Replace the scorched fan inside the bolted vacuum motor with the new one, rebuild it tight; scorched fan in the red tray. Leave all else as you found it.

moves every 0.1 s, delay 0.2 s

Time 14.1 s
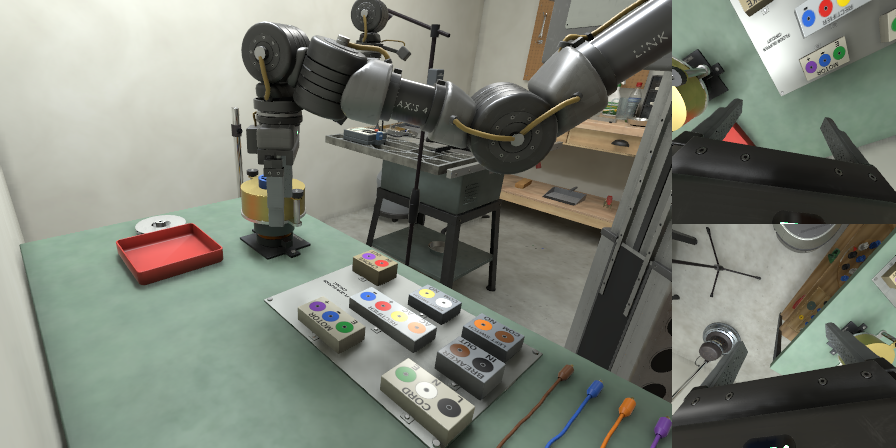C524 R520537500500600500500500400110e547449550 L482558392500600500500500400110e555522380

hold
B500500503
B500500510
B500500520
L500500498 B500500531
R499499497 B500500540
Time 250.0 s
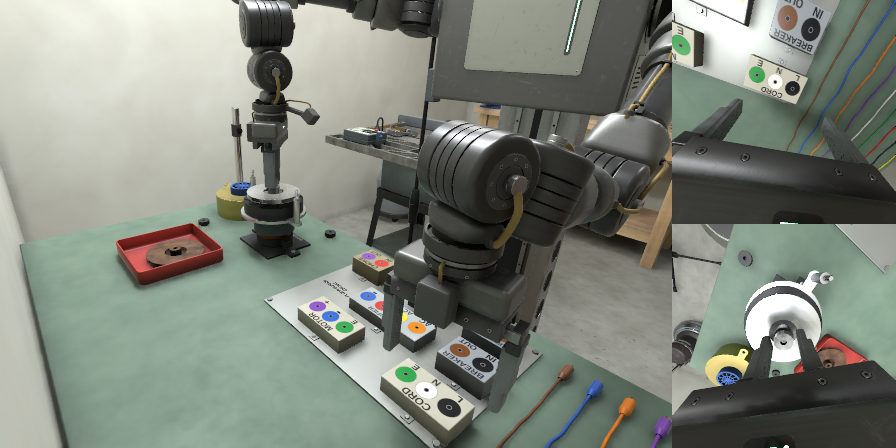C524 R470566448500600500492500400034e455466498 L530578330500600500574500433110e588541376

R500500500
hold
hold
R500500500500504500500
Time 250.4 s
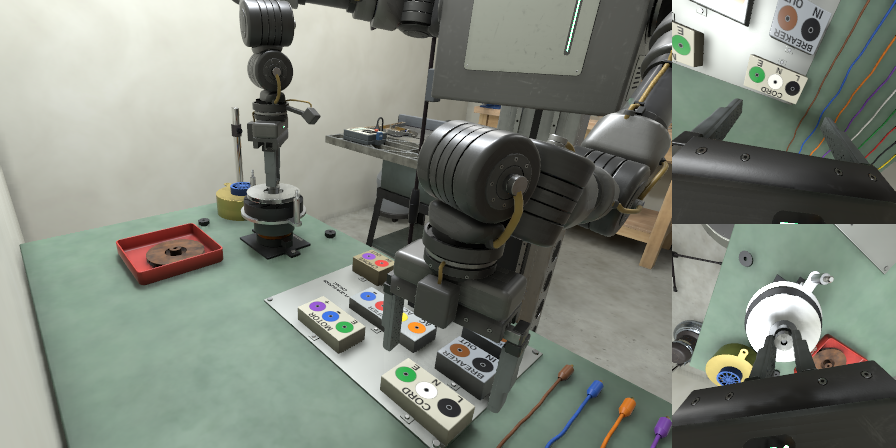C524 R470566448500600500492500400023e455466498 L530578330500600500574500433110e588541376

R500500500500519500500
R500500500500536500500
R500500500500549500500e500501500
R500500500500556500500
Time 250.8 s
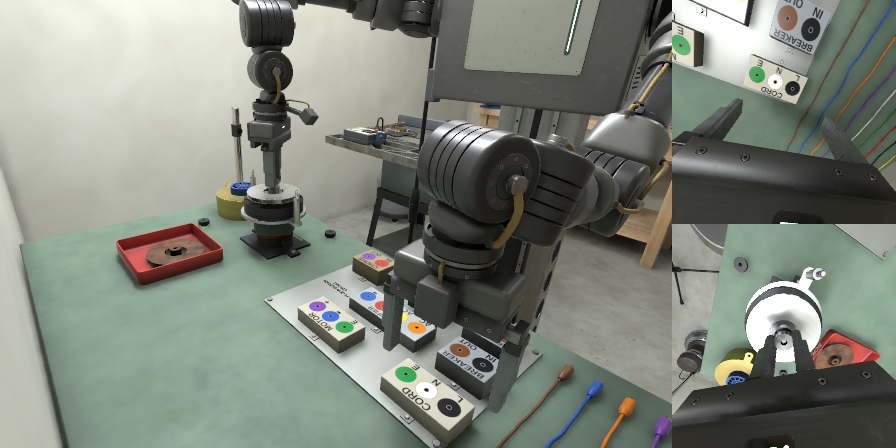C524 R470566448500600500466500406023e455467499 L530578330500600500574500433110e588541376

R500500500500559500500
R500500500500560500500
R500500500500560500500e499503503
R500500500500560500500
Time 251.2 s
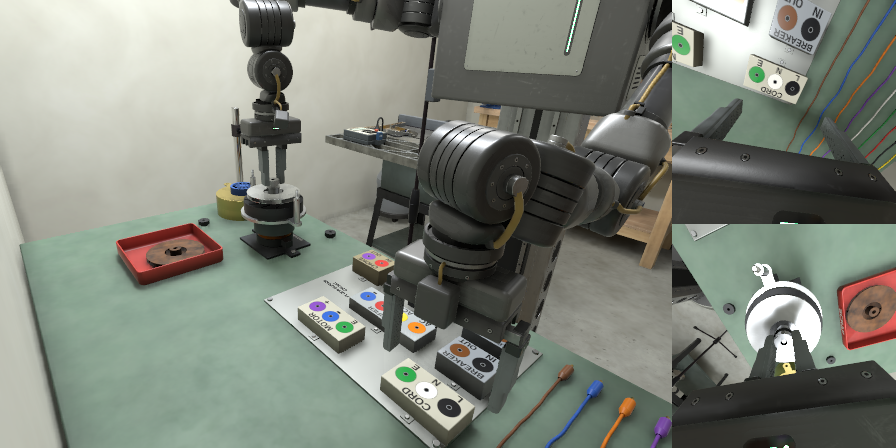C524 R470566448500600500407500463023e454469499 L530578330500600500574500433110e588541376

R500500500500560500500
R500500500500560500500e499503503
R500500500500560500500
R500500500500560500500
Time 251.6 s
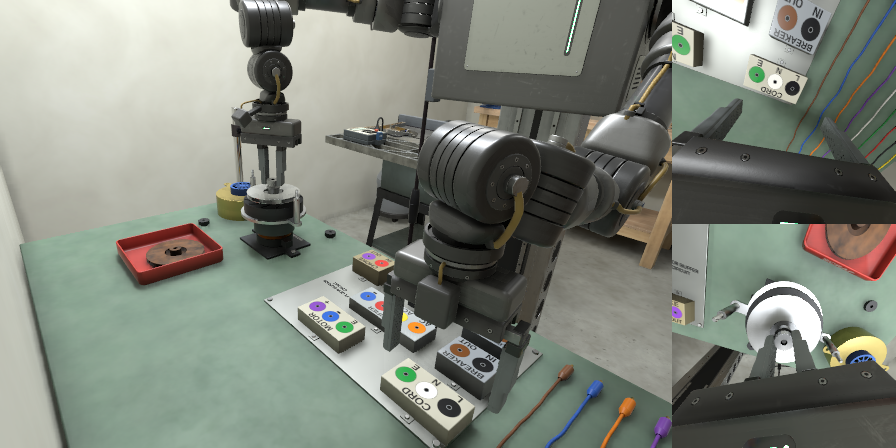C524 R470566448500600500413500549023e454470500 L530578330500600500574500433110e588541376

R500500500500560500500e500504501
R500500500500560500500
R500500500500560500500
R500500500500561500500e500501500
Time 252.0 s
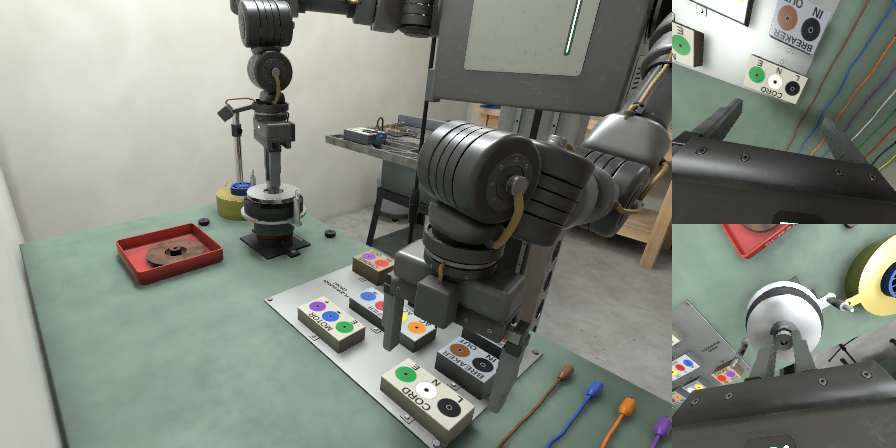C524 R470566448500600500481500598023e454472501 L530578330500600500574500433110e588542376

R500500500500560500500
R500500500500561500500
R500500500500560500500e500503501
R500500500500560500500e500493499
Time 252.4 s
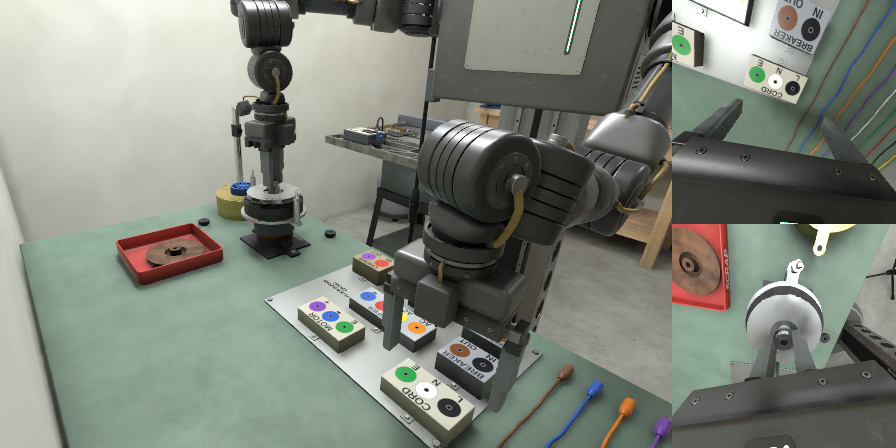C524 R470566448500600500564500577023e454474501 L530578330500600500574500433110e588541376

R500500500500560500500
R500500500500560500500
R500500500500560500500e500501500
R500500500500559500500
